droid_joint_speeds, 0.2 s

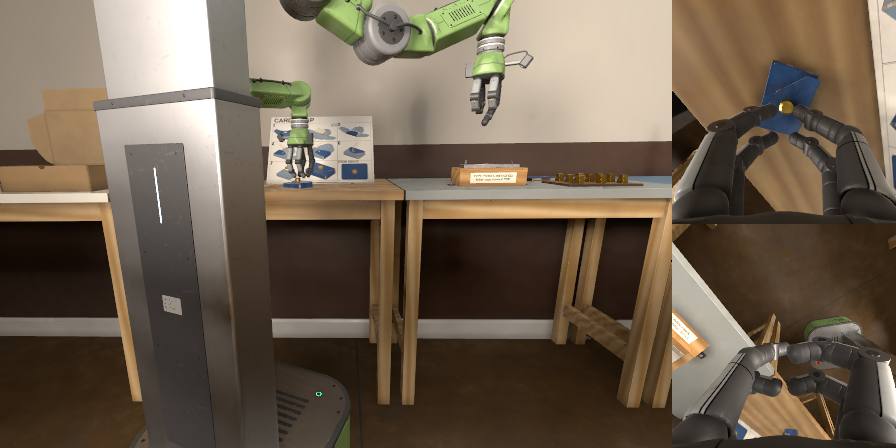R joints 47 -12 64 62 63 -152 -156, 365 -498 991, 0 0 -100, -99 14 0, 0, tips 1 0 147, 18 11 109, -18 11 109, -18 -11 108. L joints -20 -22 57 58 38 -114 -125, 430 67 847, 0 0 -100, 100 -6 0, 16, tips 18 17 146, 18 -15 146, -18 -14 146, -18 14 146. Torso joints 804. Base. Camera -546 -490 909, 89 39 -21, 40 -92 -1

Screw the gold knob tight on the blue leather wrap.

[-0.01, 0.01, -0.01, 0.00, -0.01, 0.00, 0.00, 1.00, 0.000, 0.000, 0.000, 0.000, 0.000, 0.000, 0.000, 0.000, 0.000, 0.000, 0.000, 0.000, 0.03, 0.06, 0.10, -0.22, -0.04, 0.07, 1.19, 0.79, 0.000, 0.000, 0.000, 0.000, 0.005, 0.001, 0.000, 0.000, 0.000, 0.000, 0.000, 0.000, 0.000, 0.000, 0.000, 0.00]
